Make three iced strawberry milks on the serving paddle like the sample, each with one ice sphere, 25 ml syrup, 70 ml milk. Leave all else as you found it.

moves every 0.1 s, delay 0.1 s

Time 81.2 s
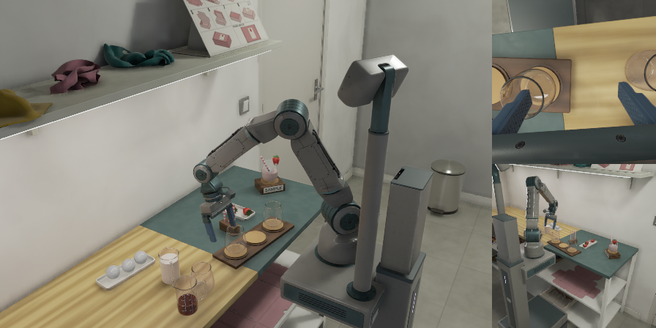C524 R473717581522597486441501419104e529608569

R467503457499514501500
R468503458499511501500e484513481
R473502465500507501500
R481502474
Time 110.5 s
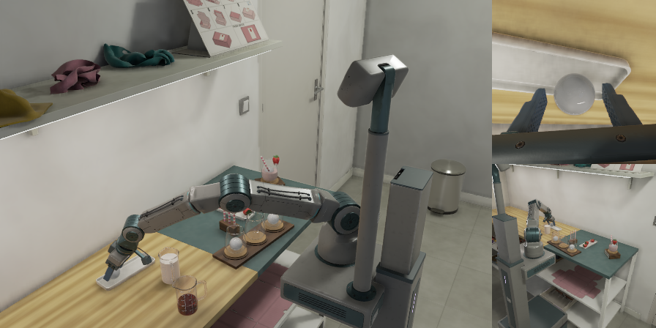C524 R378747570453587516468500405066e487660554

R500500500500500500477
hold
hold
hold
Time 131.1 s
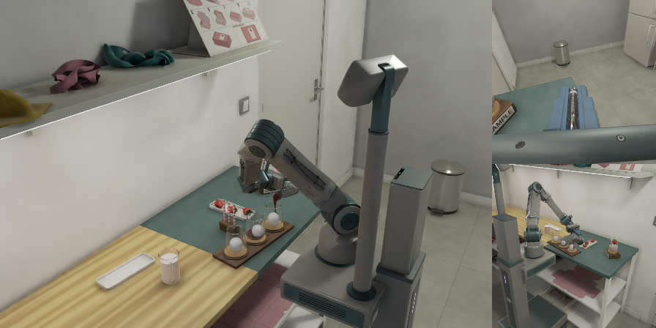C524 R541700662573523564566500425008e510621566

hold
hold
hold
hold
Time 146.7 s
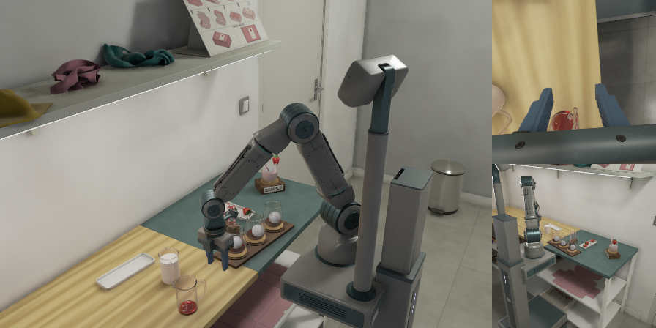C524 R471724551504600505583500444050e535606559

R483489514505482498500
R481490512505482498500
R480491511505482498500
R478492510505482498500e490507495
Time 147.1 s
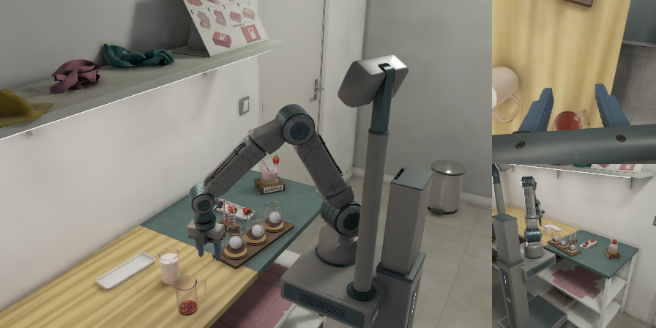C524 R464720556505599513594500467050e532608560

R478492508505482499500e490507494
R477493507506483499500
R477494506506483499500
R476495506505482500500
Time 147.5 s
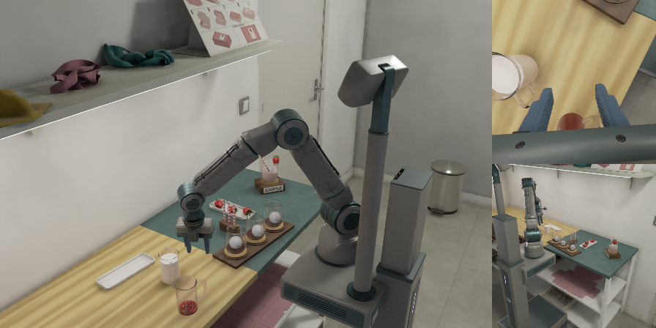C524 R454717559502598522600499492050e527610558

R476494505505482501500
R476494504505482501500
R475495503505483501500
R472495503505483501500
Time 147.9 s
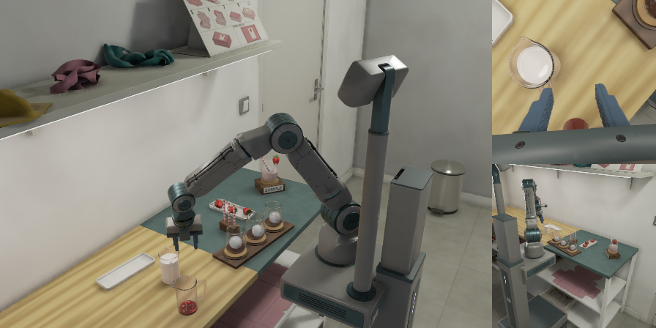C524 R444715560495596528598500518050e523613557

R471495503505485501500
R474495502503490501500
R480497501501495501500
R489498500
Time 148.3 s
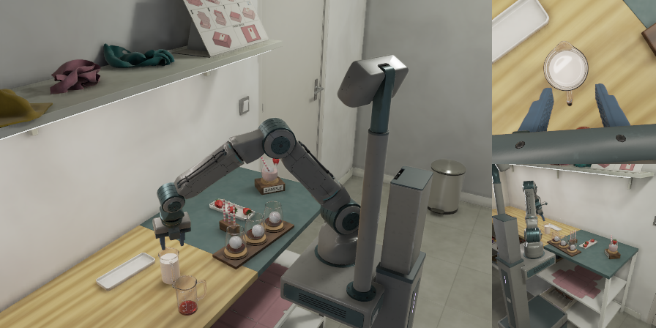C524 R433713561489594532593499536050e518617556

hold
hold
hold
R502506497500500500485
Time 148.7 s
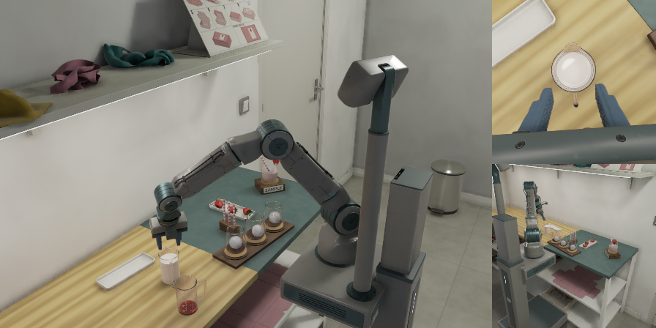C524 R431713561488594532593500536050e517618556

R503513492
R505525485
R506534481
R505543484501501500500
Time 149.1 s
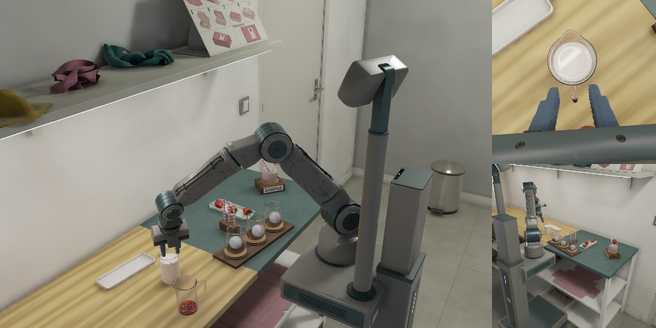C524 R433720557488594532593500536035e516619555

R503546491
R500544501e484518489
R498537508e485517494
R497527510
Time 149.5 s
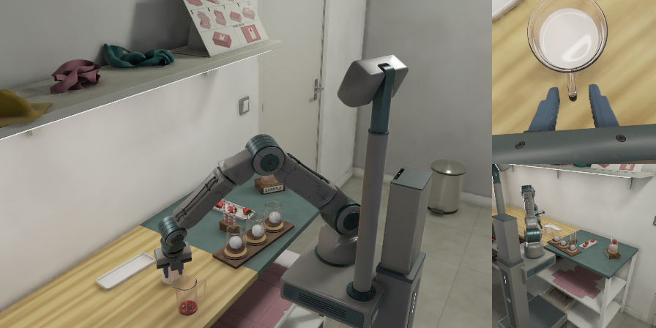C524 R434738554489594533594499535035e510626549

R497519508
R499509504
hold
hold
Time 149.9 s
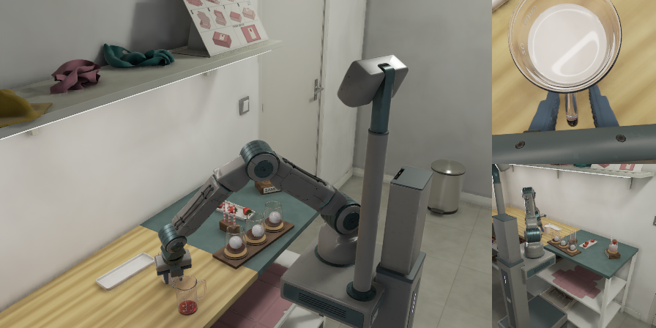C524 R433745557489594533594499535035e506631549

hold
R500500500500500501465
hold
hold
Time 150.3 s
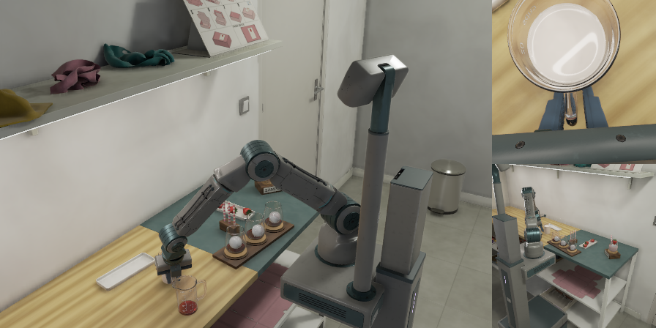C524 R433745557488594533594500535008e506631549

hold
R499499500
R500495500
R501490500499500500500
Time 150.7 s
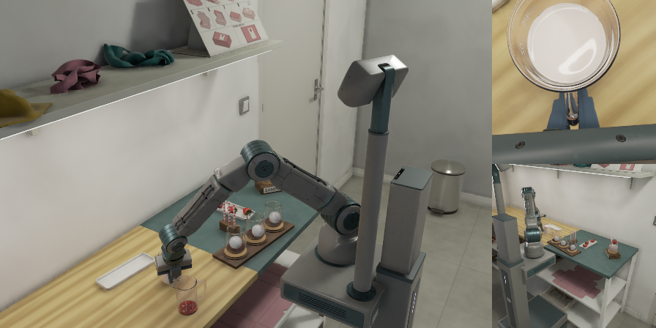C524 R433745557488594532594500535008e506631548

R508483502
R517480505499502500500
R529479507497505499500
R538481508494509498500
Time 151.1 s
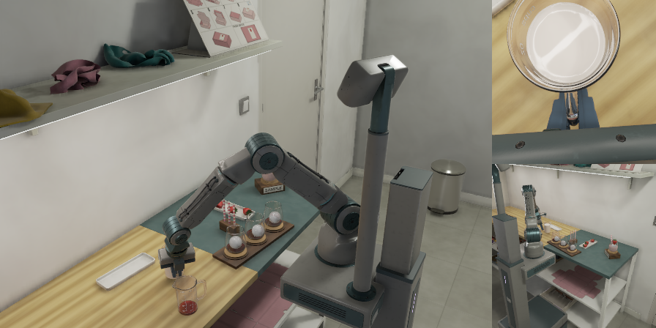C524 R438739558489595530594500533008e510626551

R545484510491512498500
R548485510490514498500
R548486510490514498500
R548488509490514498500
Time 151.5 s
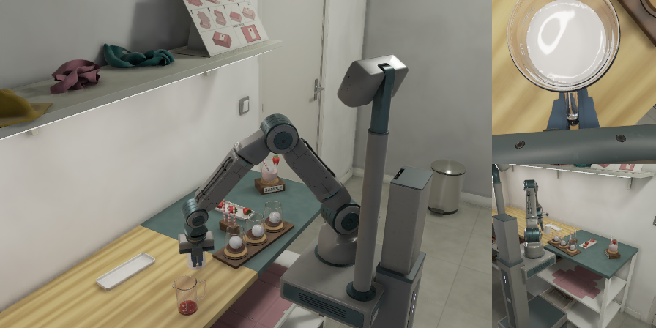C524 R456732562496598519599501516008e520614559

R546489509490513499500
R543490509491512500500
R537491508493510500500
R530493506496507500500
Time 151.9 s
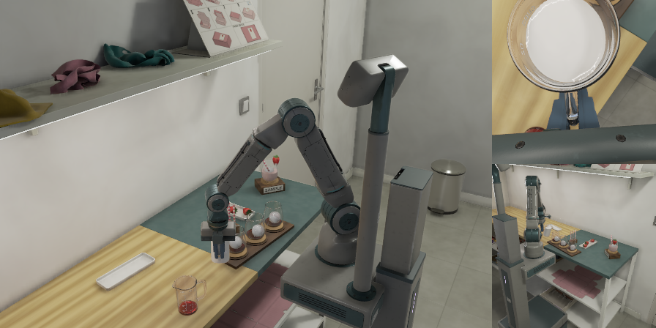C524 R474728567499600505600501498008e534605568

R521495505498504500500
R514496504
hold
R502498501
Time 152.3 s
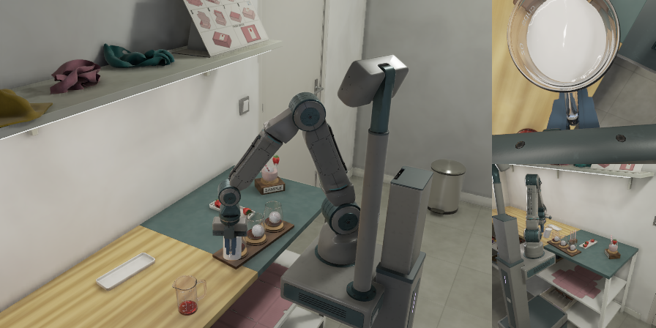C524 R482726569499600501600501493008e542602571

hold
hold
hold
R500499500
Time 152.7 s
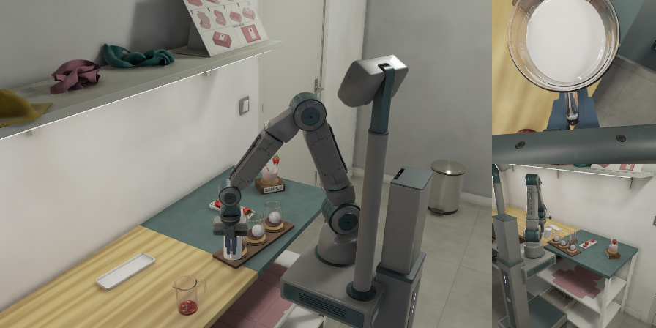C524 R482726569500600501600501493008e542602571

hold
R500496500499500500500
R500493501496500500500
R500490502493500501500
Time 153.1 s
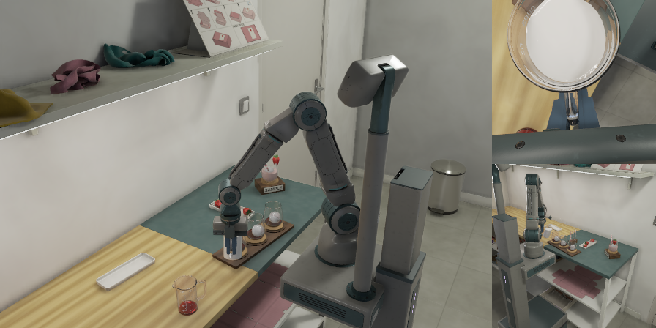C524 R482726568500600500600500493008e542602571

R500488502490500501500
R501487502489500501500
R500488502490500501500
R500492501493499501500
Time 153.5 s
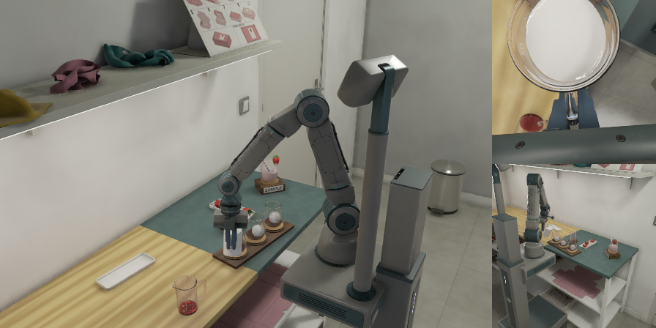C524 R482721569498599485600500493008e545600575

R500495500495500500500
R500496500495500500500
R501496499495500501500
R501497500495500501500
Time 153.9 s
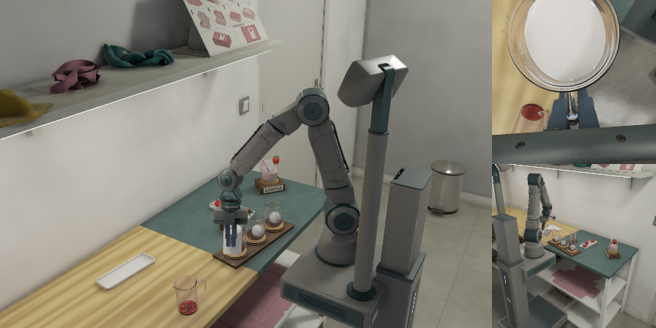C524 R482719569498597476600500493008e546600578

R500497499495500501500
R500496500494500500500
R500496500494500500500
R501496501495500501500
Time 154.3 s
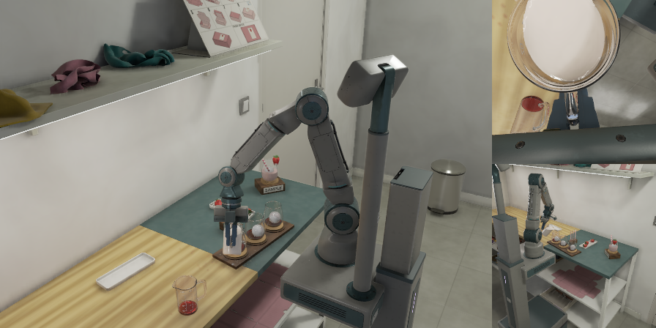C524 R482718569498595468600500493008e546600579

R500496500495500501500
R501496500495500500500
R500496501495500500500
R500496501496500500500
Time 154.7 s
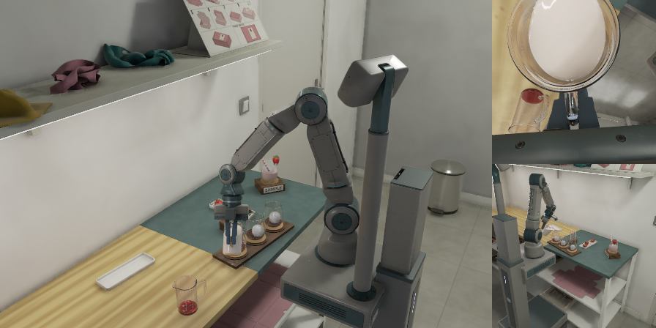C524 R482717569497592461600500493008e546600581

R500496501496500501500
R501496500496500501500
R501496501496500500500
R501496501496500500500
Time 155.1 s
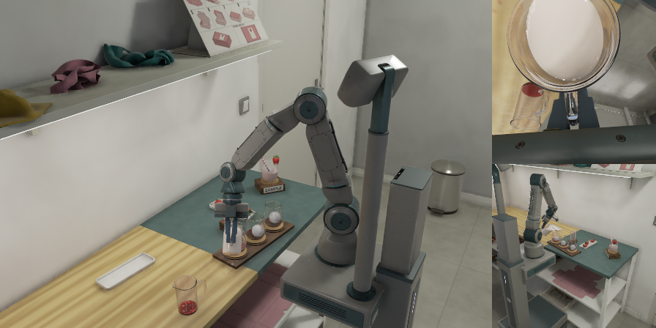C524 R482716569496589455600500493008e546601582

R500497501496500500500
R500497501496500501500
R500496501497500501500
R501496501497500500500
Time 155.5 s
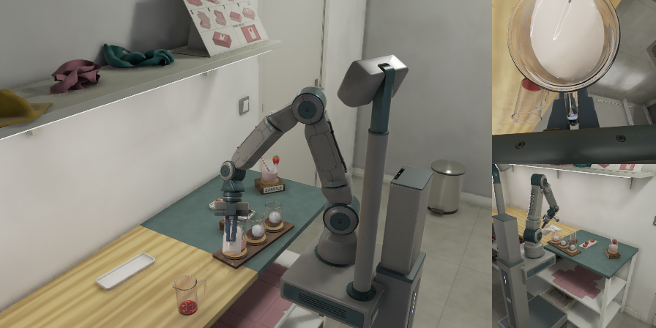C524 R482715569496586449600501493008e545601583

R501497501497500500500
R500498501497500500500
R500497501497500500500
hold
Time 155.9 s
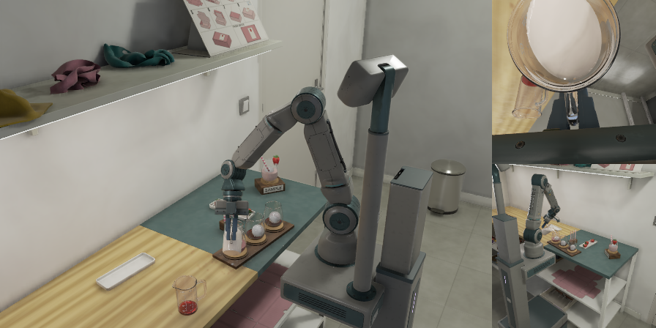C524 R482714569496584445600500493008e545601584

R500498501498500501500
hold
R501498501499500500500
R501498500
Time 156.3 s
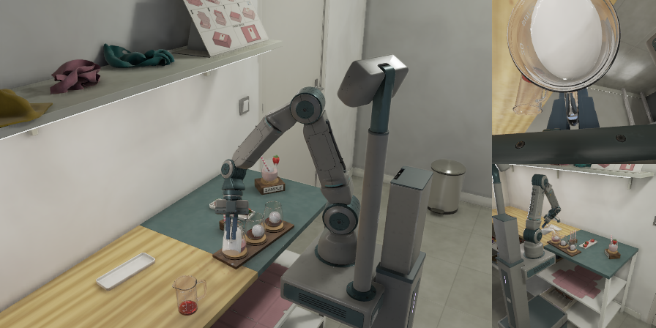C524 R482713570495582443600501493008e544601585

hold
hold
hold
hold
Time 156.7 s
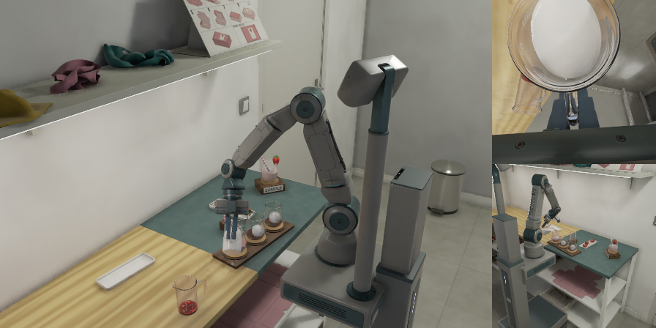C524 R482713570496582443600500493008e544601585

hold
hold
hold
R500501500502500500500
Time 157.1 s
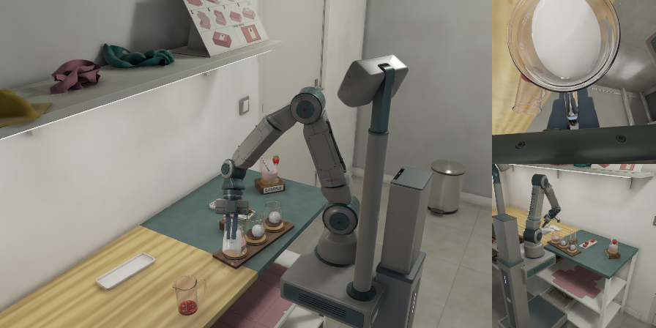C524 R482713570496582443600500493008e544601585

R500502500504500500500
R500504499507500499500
R500505499509500499500
R500507498512500499500
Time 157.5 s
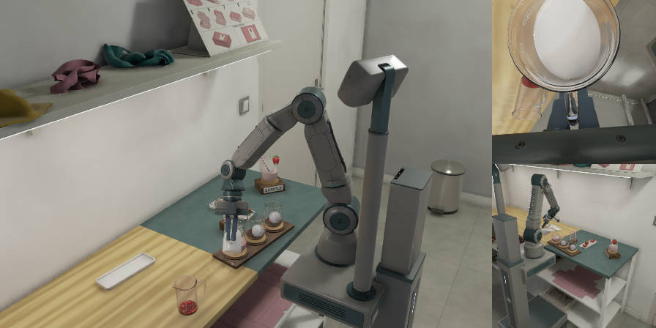C524 R482715569496586449600500493008e545601584

R500507499513500499500
R501506499512500499500
R500505500510500499500
R500503501507500499500
